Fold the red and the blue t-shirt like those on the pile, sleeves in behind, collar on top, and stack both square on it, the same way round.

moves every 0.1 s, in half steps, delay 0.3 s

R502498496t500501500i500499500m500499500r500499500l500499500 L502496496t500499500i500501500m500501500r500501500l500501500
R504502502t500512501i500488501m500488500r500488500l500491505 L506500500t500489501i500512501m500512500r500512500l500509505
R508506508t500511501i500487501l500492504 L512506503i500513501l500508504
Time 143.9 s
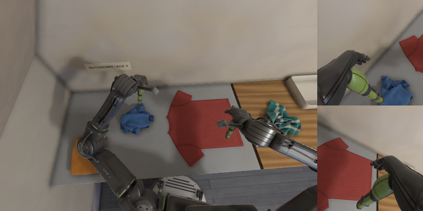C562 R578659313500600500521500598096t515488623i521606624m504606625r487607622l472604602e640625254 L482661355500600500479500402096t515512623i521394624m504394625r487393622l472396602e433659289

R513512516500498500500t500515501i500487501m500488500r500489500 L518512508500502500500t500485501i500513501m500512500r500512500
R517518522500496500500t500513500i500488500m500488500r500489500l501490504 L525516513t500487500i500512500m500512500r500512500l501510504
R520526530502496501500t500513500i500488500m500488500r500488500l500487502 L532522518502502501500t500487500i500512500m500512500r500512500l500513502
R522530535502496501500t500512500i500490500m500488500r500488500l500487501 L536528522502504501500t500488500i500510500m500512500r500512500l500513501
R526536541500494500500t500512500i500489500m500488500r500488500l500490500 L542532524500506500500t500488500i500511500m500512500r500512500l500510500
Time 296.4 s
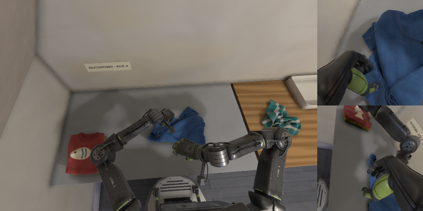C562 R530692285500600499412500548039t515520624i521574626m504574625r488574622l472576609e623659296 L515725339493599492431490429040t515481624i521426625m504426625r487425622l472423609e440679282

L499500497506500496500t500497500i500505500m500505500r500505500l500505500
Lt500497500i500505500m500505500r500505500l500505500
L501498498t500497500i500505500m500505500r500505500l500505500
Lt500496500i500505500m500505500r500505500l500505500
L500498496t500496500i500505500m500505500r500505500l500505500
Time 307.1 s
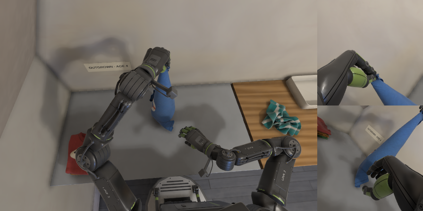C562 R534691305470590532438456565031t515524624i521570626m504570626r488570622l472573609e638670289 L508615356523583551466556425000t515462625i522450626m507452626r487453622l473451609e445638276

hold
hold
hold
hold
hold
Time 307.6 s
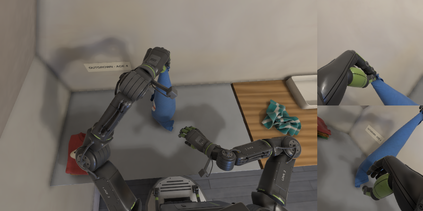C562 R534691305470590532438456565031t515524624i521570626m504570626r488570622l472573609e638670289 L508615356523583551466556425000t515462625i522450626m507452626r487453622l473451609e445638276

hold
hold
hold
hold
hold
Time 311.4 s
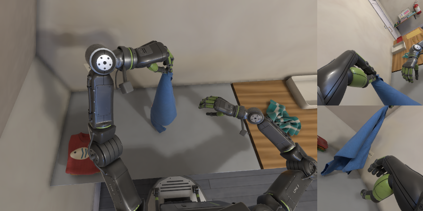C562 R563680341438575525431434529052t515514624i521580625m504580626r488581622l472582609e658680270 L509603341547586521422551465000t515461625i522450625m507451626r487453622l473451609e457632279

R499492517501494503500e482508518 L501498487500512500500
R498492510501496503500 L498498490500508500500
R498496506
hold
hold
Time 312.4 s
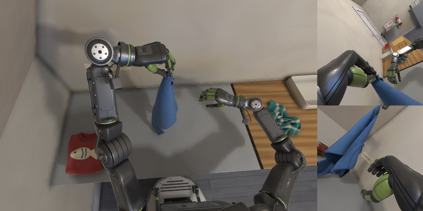C562 R564677350432570520433429520052t515514624i521580625m504580626r488581622l472582609e651683278 L509602337549587512416550479000t515461625i522450625m507451626r487453622l473451609e466626278

hold
hold
hold
hold
hold
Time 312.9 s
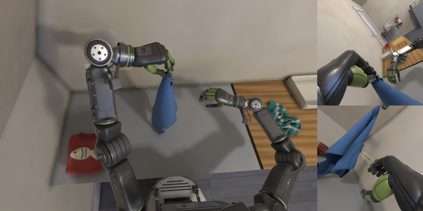C562 R564677350432570520433429520052t515514624i521580625m504580626r488581622l472582609e651683278 L509602336549587512416550479000t515461625i522450625m507451626r487453622l473451609e465627278

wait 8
Rt500502500i500499500m500498500r500499500l500498500
R498496495498500499500t500505500i500498500r500497500l500497500
R496496494494502500500t500513498i500494499m500496499
R494494493489504500500t500505500i500497500m500498500
R495494491487506501500t500498500i500499500
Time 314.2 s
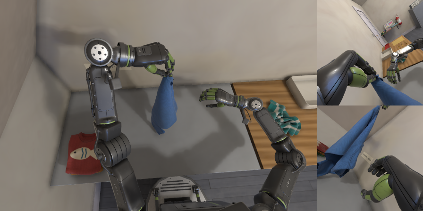C562 R564677350432570520433429520052t515514624i521580625m504580626r488580622l472582609e651683278 L509602336549587512416550479000t515461625i522450625m507451626r487453622l473451609e465627278

R492492488482508501500
R490492487478510500500
R488492486476510501500
R487490484473510502500
R485490483471512501500
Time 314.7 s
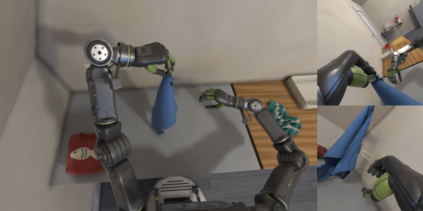C562 R563676348432572514434432533044t515518624i521577625m504577626r488578622l472580609e652681277 L509602336549587512416550479000t515461625i522450625m507451626r487453622l473451609e465627278

R485490483470514500500
R485492483468514500500e505468498
R485492483467514501500e501466498
R483492484469512502500e501470498
R483494484469512502500
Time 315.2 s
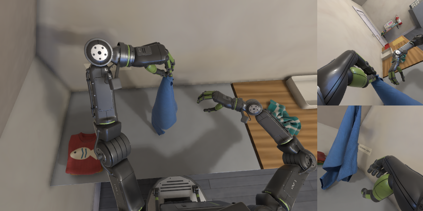C562 R559675344432574502440443557045t515517624i521577625m504577626r488578622l472580609e653675276 L509602336549587512416550479000t515461625i522450625m507451626r487453622l473451609e465627278

R481494483470514505500
R484496482473516508500
R484496482477518514500
R484496482479520519500
R484498482479520519500
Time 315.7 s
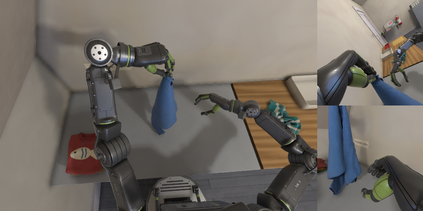C562 R555673340430570490449460576045t515517624i521577625m504577626r488578622l472580609e654667275 L509602336549587512416550479000t515461625i522450625m507451626r487453622l473451609e464627278

R484498482479520519500
R481498483481522520500
R481498483482522518500
R484498487483516515500
R485498485486510514500
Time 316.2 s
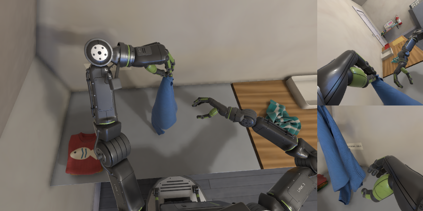C562 R550673335416554491472471592045t515517624i521577625m504577626r488578622l472580609e656663272 L509602336549587512416550479000t515461625i522450625m507451626r487453622l473451609e464627278

R485502483486508512500
R485500485486512512500e505544509
R485498489484516513500
R483496489484518517500
R484498487485516515500
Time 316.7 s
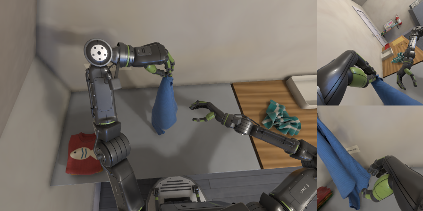C562 R545673332409541495487482597045t515517624i521577625m504577626r488578622l472580609e656655270 L509602336549587512416550479000t515461625i522450625m507451626r487453622l473451609e464627278

R483498489486514514500
R485498489488512512500
R487498490492510510500
R492498492492508508500
R493498495
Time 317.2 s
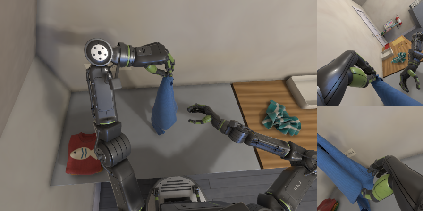C562 R541672330404529504503495600045t515517624i521577625m504577626r488578622l472580609e655668274 L509602336549587512416550479000t515461625i522450625m507451626r487453622l473451609e465627278

R497498497498502504500
hold
R499498497500500500500
hold
hold
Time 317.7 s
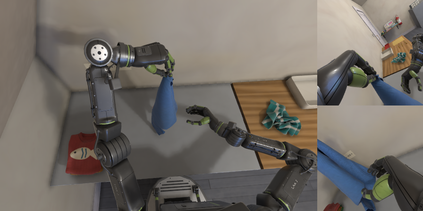C562 R540672329403524508508500600045t515517624i521577625m504577626r488578622l472580609e654673275 L509602336549587512416550479000t515461625i522450625m507451626r487453622l473451609e465627278

hold
R493500497r500499500l500499500
R486502496t500504500i500498500m500498500
R478504495t500500501i500499500m500499500
R471506497499500502500
R467506495t500499500
R466506494
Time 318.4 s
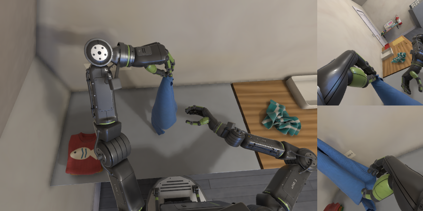C562 R538672329403524508508499600045t515517624i521577625m504577626r488577622l472579609e653673277 L509602336549587512416550479000t515461625i522450625m507451626r487453622l473451609e465627278

R465506496501500503500
R465504496e470510524
R467504497
R468502498
R475504498499500502500
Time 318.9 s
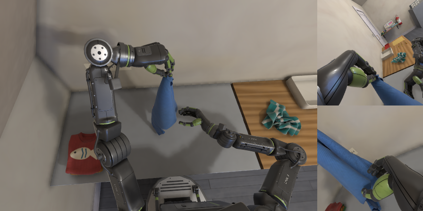C562 R530674328403523507508500600043t515518624i521576625m504576625r488577622l472579609e646677283 L509602336549587512416550479000t515461625i522450625m507451626r487453622l473451609e465627278

R484502498
R492500499
hold
hold
hold
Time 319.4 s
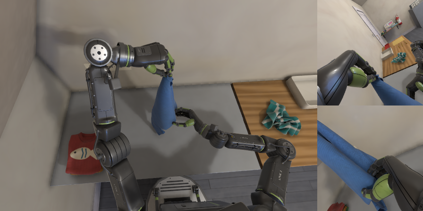C562 R522676328403521507507500600043t515518624i521576625m504576625r488577622l472579609e640680288 L509602336549587512416550479000t515461625i522450625m507451626r487453622l473451609e465627278

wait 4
Rt500501500i500499500m500498500r500498500l500498500
Rt500505500i500495500m500495500r500495500l500494500
R499498497m500495500r500495500
Ri500495500m500495500r500495500l501494500
R496498498t500504500i500495500m500495500r500495500l501494500
Ri500495500m500495500r500495500l500495500
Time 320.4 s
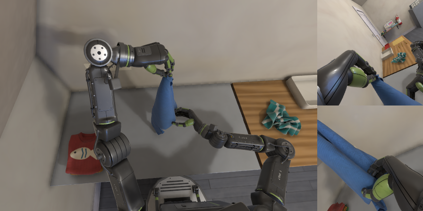C562 R522676328403521507508500600041t515519624i521575625m504574625r488575622l472577609e639680288 L509602336549587512416550479000t515461625i522450625m507451626r487453622l473451609e465627278

Rt500504500i500495500m500495500r500495500l500495500
R497500497t500504500i500495500m500495500r500495500l500495500
Rt500504500i500495500m500495500r500495500l500495500
Rt500504500i500495500m500494500r500495500l500495500
R498498499t500504500i500495500m500494500r500495500l500495500
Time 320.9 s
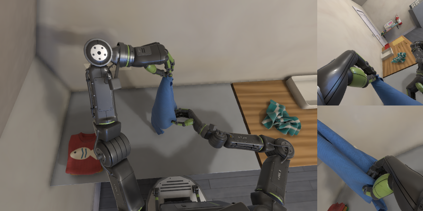C562 R521676328403521507508500600027t515525624i521566625m504566626r488567622l472568609e639680288 L509602336549587512416550479000t515461625i522450625m507451626r487453622l473451609e465627278

Rt500504500i500495500m500494500r500494500l500495500
R496498498t499504500i500495500m500494500r500494500l500495500
Rt499505500i500495500m500494500r500494500l500495500
Rt500505500i500494500m500494500r500494500l500495500
Rt500505500i500494500m500494500r500494500l500495500
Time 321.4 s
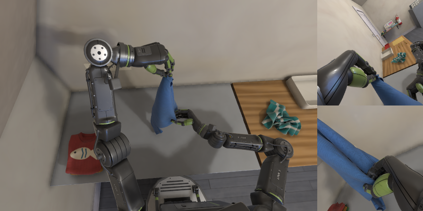C562 R521676328403521507508500600013t516531624i521559626m504558626r488559622l472560609e638680289 L509602336549587512416550479000t515461625i522450625m507451626r487453622l473451609e465627278

Rt500505500i500494499m500494499r500494500l500495500
Rt500506500i500493498r500495499l500495500
Rt500505499i500495499m500498499
Rt502517494i499490496m500494497
Rt503530488i498483493m501490495
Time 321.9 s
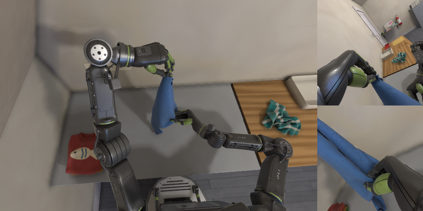C562 R520676328403521507508500600002t515534625i521553626m504550626r488550622l472552609e638680289 L509602336549587512416550479000t515461625i522450625m507451626r487453622l473451609e465627278

Rt505539481i497479490m501487493
hold
hold
hold
hold
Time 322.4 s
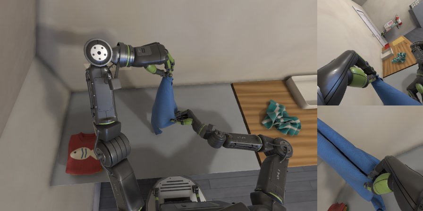C562 R520676328403521507508500600000t514534625i519550625m505549626r488547621l472549609e638680289 L509602336549587512416550479000t515461625i522450625m507451626r487453622l473451609e465627278

Rm497488493
hold
hold
hold
hold
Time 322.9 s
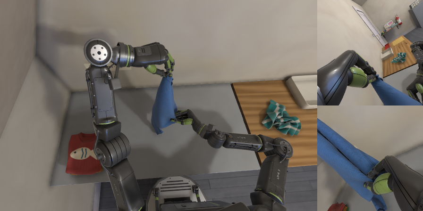C562 R521676328403521507508500600000t516535625i522550626m508549627r488547621l472549609e638680289 L509602336549587512416550479000t515461625i522450625m507451626r487453622l473451609e465627278

hold
hold
R512496498501500498500
R522492498500498496500
R535488499500498494500
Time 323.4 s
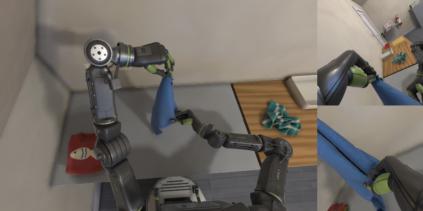C562 R521676328403521507508500600000t516535625i522550626m508549627r488547621l472549609e638680289 L509602336549587512416550479000t515461625i522450625m507451626r487453622l473451609e465627278

R545488501499498491500e542460472
R551486502500498489500
R554484501501496487500
R554486501499496487500
R553486503498498488500
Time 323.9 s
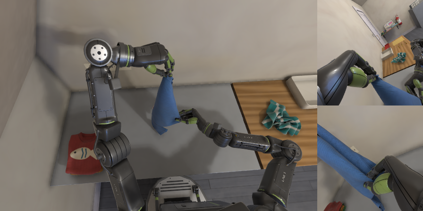C562 R527675329404526506506500600000t516535625i522550626m508549627r488547621l472549609e644675285 L509602336549587512416550479000t515461625i522450625m507451626r487453622l473451609e465627278

R551486502500498489500
R548484500500496489500
R539486501499498491500
R526492500500498494500e513484479
R512496498e507486488
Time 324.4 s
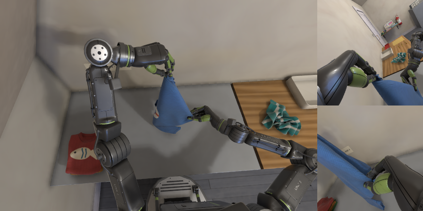C562 R542672329407536504504500600000t516535625i522550626m508549627r488547621l472549609e655665274 L509602336549587512416550479000t515461625i522450625m507451626r487453622l473451609e465627278

Re502494496
hold
hold
hold
hold
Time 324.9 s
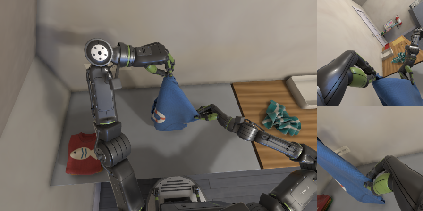C562 R548670329409540502502499600000t516535625i522550626m508549627r488547621l472549609e658661269 L509602336549587512416550479000t515461625i522450625m507451626r487453622l473451609e465627278

hold
hold
hold
hold
hold
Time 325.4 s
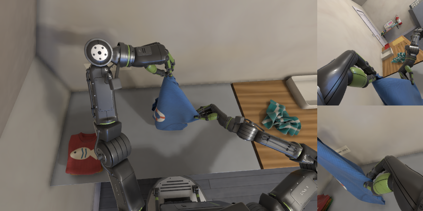C562 R548670329409540502502500600000t516535625i522550626m508549627r488547621l472549609e658661269 L509602336549587512416550479000t515461625i522450625m507451626r487453622l473451609e465627278

hold
hold
hold
hold
hold
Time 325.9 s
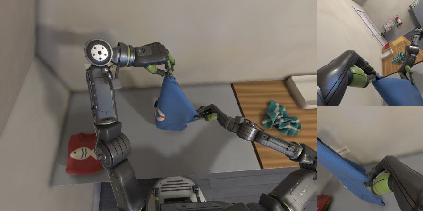C562 R548670329409540502502500600000t516535625i522550626m508549627r488547621l472549609e658661269 L509602336549587512416550479000t515461625i522450625m507451626r487453622l473451609e465627278

hold
hold
hold
hold
hold
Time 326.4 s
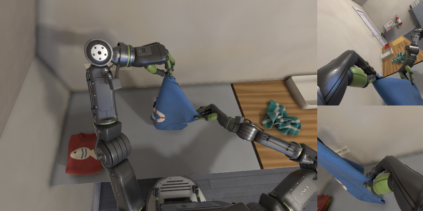C562 R548670329409540502502500600000t516535625i522550626m508549627r488547621l472549609e658661269 L509602336549587512416550479000t515461625i522450625m507451626r487453622l473451609e465627278

hold
hold
hold
hold
hold
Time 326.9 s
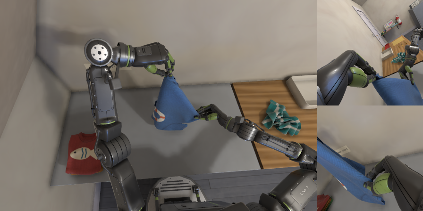C562 R548670329409540502502500600000t516535625i522550626m508549627r488547621l472549609e658661269 L509602336549587512416550479000t515461625i522450625m507451626r487453622l473451609e465627278

hold
hold
hold
hold
hold
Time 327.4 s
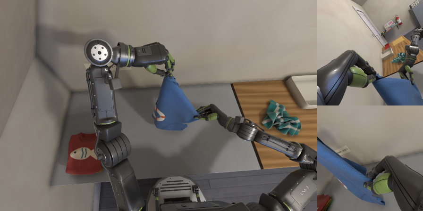C562 R548670329409540502502500600000t516535625i522550626m508549627r488547621l472549609e658661269 L509602336549587512416550479000t515461625i522450625m507451626r487453622l473451609e465627278

hold
hold
hold
hold
hold
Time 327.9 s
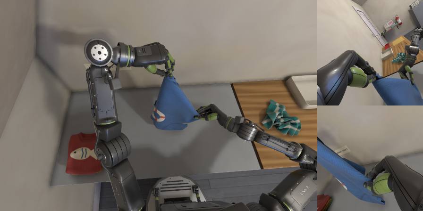C562 R548670329409540502502500600000t516535625i522550626m508549627r488547621l472549609e658661269 L509602336549587512416550479000t515461625i522450625m507451626r487453622l473451609e465627278

hold
hold
hold
hold
hold
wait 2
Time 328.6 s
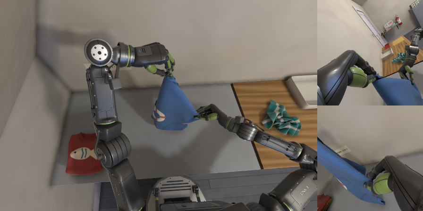C562 R548670329409540502502500600000t516535625i522550626m508549627r488547621l472549609e658661269 L509602336549587512416550479000t515461625i522450625m507451626r487453622l473451609e465627278

R506494502501500498500 L497498497500498500500
R511486505504498495500 L493498495500496500500
R517480507506498492500 L492498492500492500500
R518478510506498490500 L490498492500490500500
R519474512507498488500 L487500490500488500500
R522470516509496489500 L488500488501486498500
R522466520511496485500 L486500486501484498500
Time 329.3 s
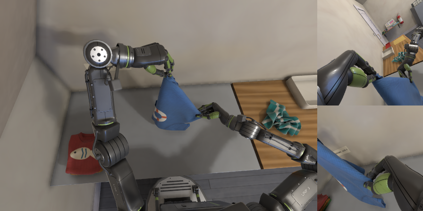C562 R551668331410543502501497600000t516535625i522550626m508549627r488547621l472549609e659660268 L508602336548587513417550477000t515461625i522450625m507451626r487453622l473451609e462628279

R522462524511496483500 L485500485500482500500
R519458527514494482500 L484502482500480500500
R516456528516494478500 L482502480500478500500e452514480
R513456531516494476500 L481502477500476500500
R508456534518494477500 L482502475500476500500
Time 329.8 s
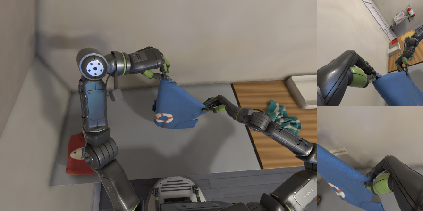C562 R557660336416554504497489599000t516535625i522550626m508549627r488547621l472549609e658656267 L505603334546587520421550465000t515461625i522450625m507451626r487453622l473451609e451634278

R501458535518492477500 L481504477500474500500
R495460537517494479500 L481504477500474500500
R485464541520494482500e463470526 L481504473500472500500
R477464545524494484500e460474529 L481506468500472500500
R465464548524494484500e450478536 L480506466500472500500
